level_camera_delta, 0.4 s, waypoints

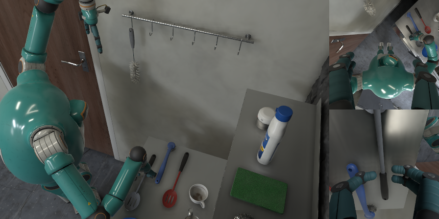R -98 1317 747, 6 99 15, -93 0 36, 29, tips 0 -24 130, 12 22 131, -12 22 131. L -285 722 1034, 0 100 0, 42 0 -91, 126, tips 0 75 145, 12 -74 147, -12 -74 147. Camera 1336, 0 74 67, 100 0 0

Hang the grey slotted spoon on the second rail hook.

R500521500500500500501t500500500i500500500m500500500 L500500500
